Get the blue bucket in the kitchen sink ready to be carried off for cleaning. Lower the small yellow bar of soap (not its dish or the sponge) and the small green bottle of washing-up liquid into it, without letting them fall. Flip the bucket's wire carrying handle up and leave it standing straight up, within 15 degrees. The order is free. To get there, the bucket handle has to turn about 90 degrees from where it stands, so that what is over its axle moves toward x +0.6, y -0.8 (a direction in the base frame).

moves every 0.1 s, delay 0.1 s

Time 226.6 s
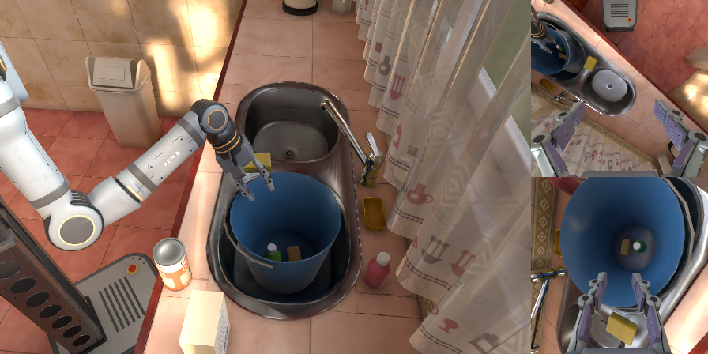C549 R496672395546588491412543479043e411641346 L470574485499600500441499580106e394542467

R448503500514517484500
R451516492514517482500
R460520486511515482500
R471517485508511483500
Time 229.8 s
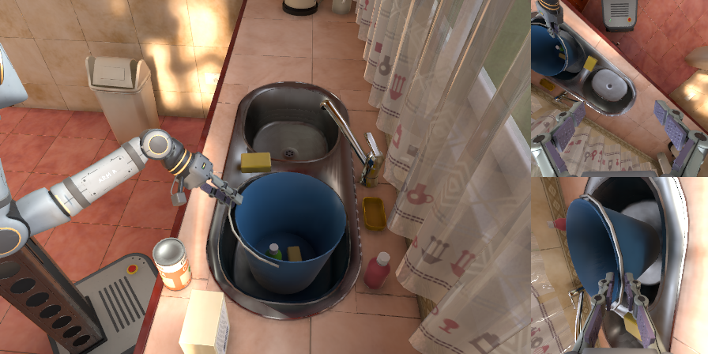C549 R481677390568573489430569518016e381642343 L470574485499600500441500580106e394542467

R498477500500501504500
R499485500
hold
hold
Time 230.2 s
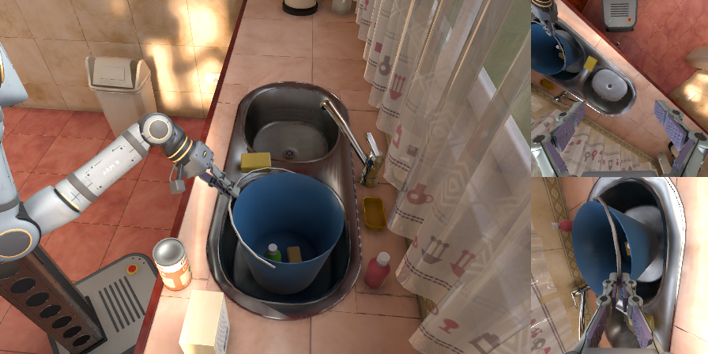C549 R481671390565575489427566519005e385642342 L470574485499600500441500580106e394542467

R498498500
R498498500
hold
hold
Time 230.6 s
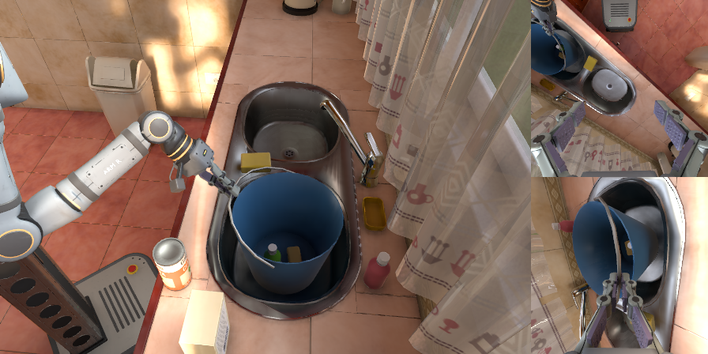C549 R481670390564576489427565519005e385642342 L470574485499600500441500580106e394542467

R501494500
R503488499500499501500
R509480498500499502500
R514474497500499503500
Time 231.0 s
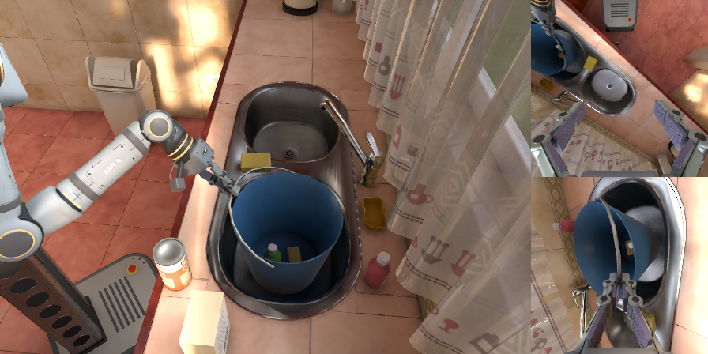C549 R482669389564576489427565519005e387642341 L470574485499600500441500580106e394542467

R520469496499499503500
R525466495499499503500
R529466494499499503500
R532468493500499504500
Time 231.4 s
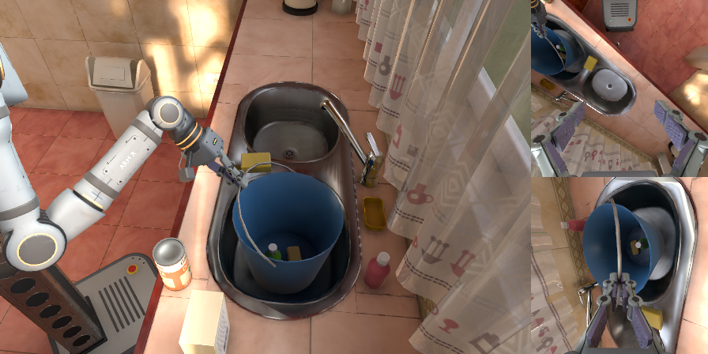C549 R489659388561578489424562517005e408637333 L470574485499600500441500580106e394542467

R533472492500499504500
R533476492500500505510
R531482493500500504500
R528487494501499504500
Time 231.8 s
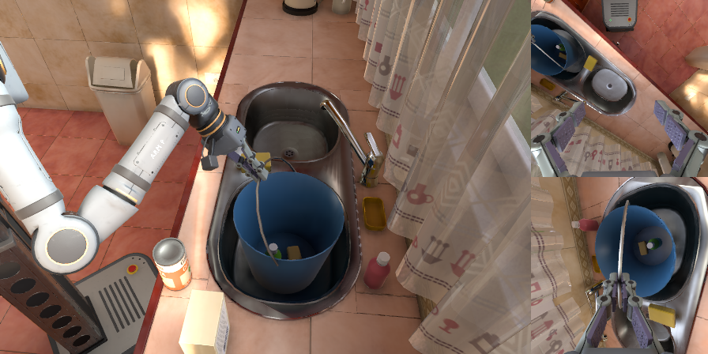C549 R499651386557581489421558517005e422629328 L470574485499600500441500580106e394541467

R526492495501499504500
R525496495501499504500
R525499495501499504500
R524500495502499504500
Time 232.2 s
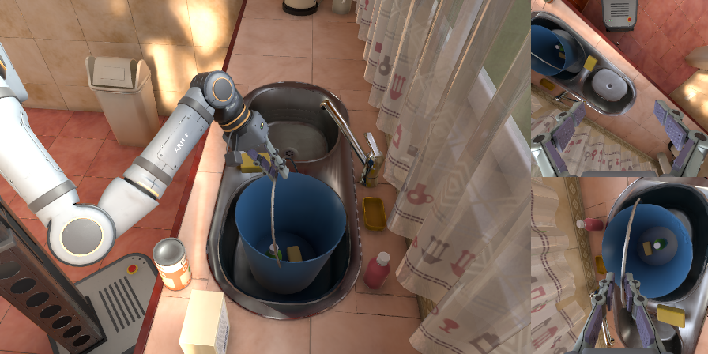C549 R510648384552585491417553517016e431623329 L470574485500600500441500580106e394541467

R520500495
R515499496501499502540
R508499498501500501540
R503499499500500500540
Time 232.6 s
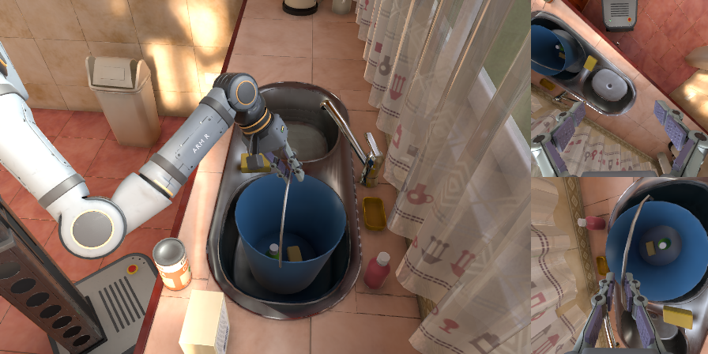C549 R517649383549587492415550517016e434622331 L470574485499600500441500580106e394541467

R499499500500500500540
R498498500500500500539
hold
hold
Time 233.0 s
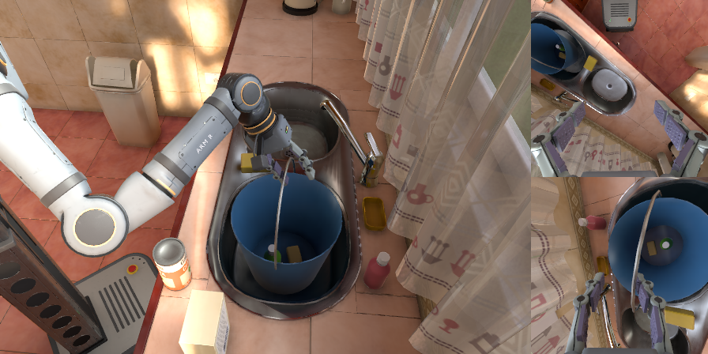C549 R518649383549587493415549517058e435622331 L470574485499600500441500580106e394541467

hold
R498498500500500499510
R496493500
R494485501
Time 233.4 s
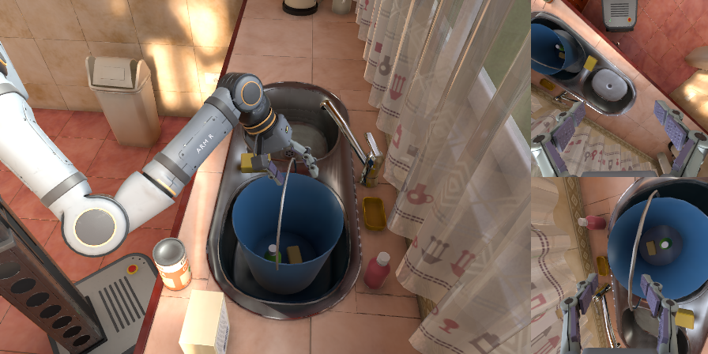C549 R518649383549587493415549517079e435622331 L470574485499600500441500580106e394541467

R488474502501500500500
R484464503
R478460503
R476460503500500500500
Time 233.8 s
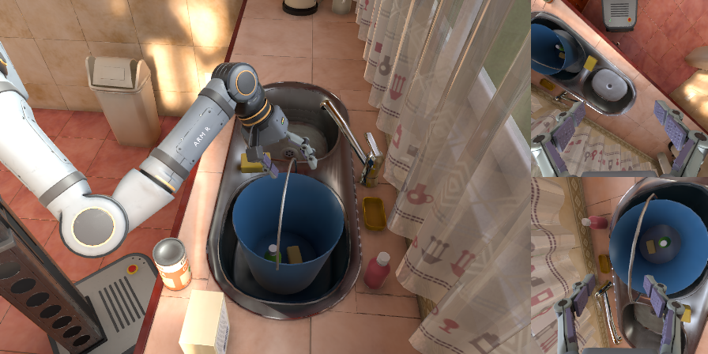C549 R515641383549587494415549517080e437617328 L470574485499600500441500580106e394541467

R477467502
R482475501499500500500
R488485500
hold
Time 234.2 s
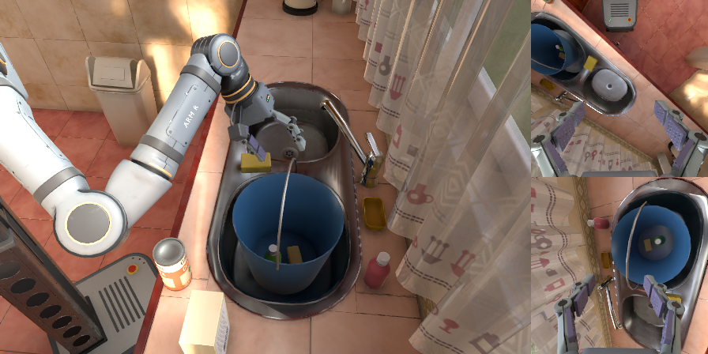C549 R509631384549587493415550517080e439612325 L470574485499600500441500580106e394541467

hold
hold
hold
hold
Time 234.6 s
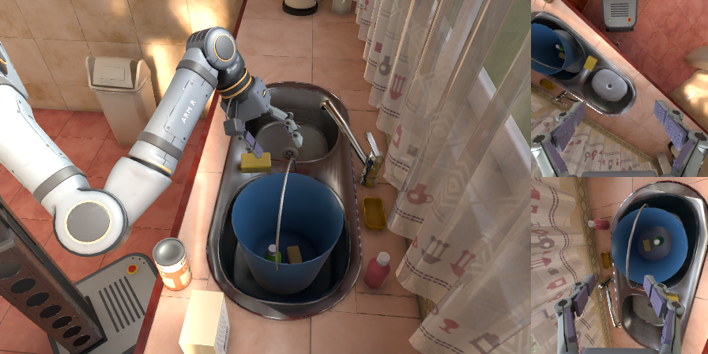C549 R508629384549587493415550517080e440612325 L470574485499600500441500580106e394541467

hold
hold
hold
R498498499
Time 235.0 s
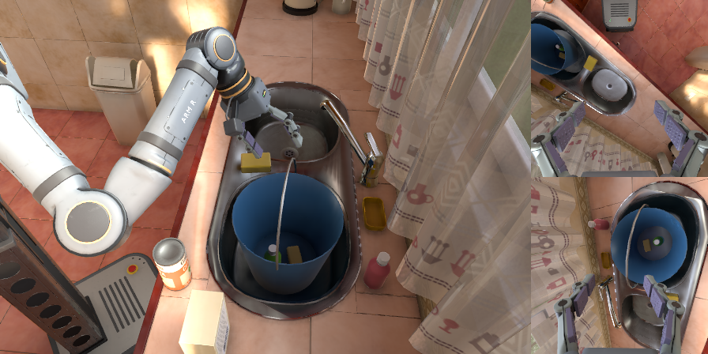C549 R508629384549587493415550517080e440612325 L470574485499600500441500580106e394541467

hold
hold
hold
hold
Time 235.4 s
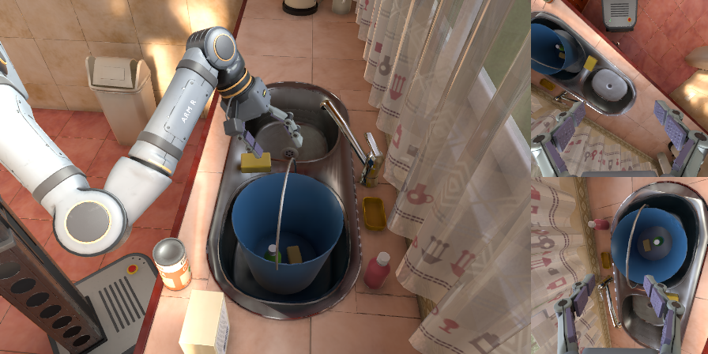C549 R508629384549587493415550517080e440611324 L470574485499600500441500580106e394541467

hold
hold
hold
hold
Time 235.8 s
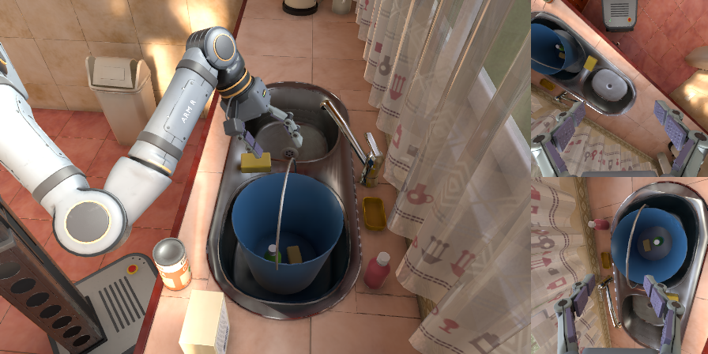C549 R508629384549587493415550517080e440611324 L470574485499600500441500580106e394541467

hold
hold
hold
hold
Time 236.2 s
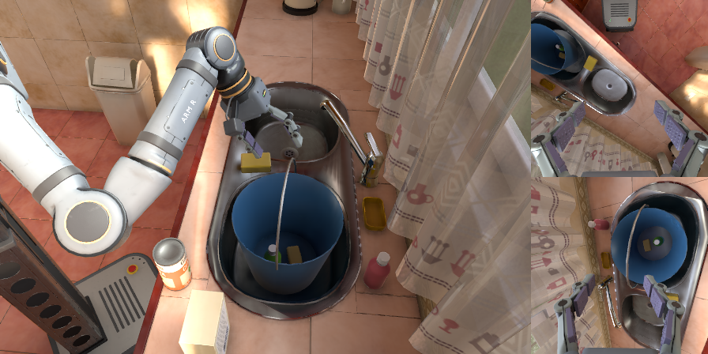C549 R508629384549587493415550517080e440611324 L470574485499600500441500580106e394541467

hold
hold
hold
hold
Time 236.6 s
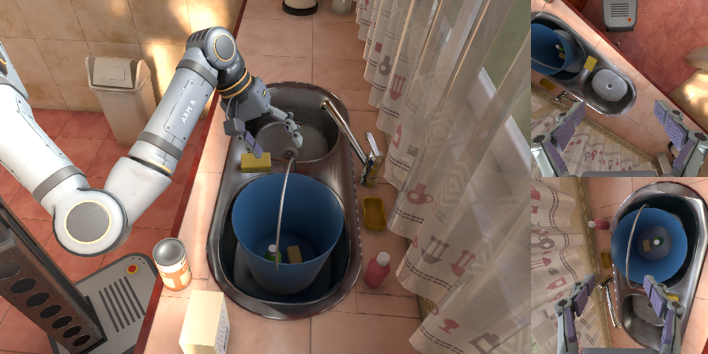C549 R508629384549587493415550517080e440611324 L470574485499600500441500580106e394541467

done
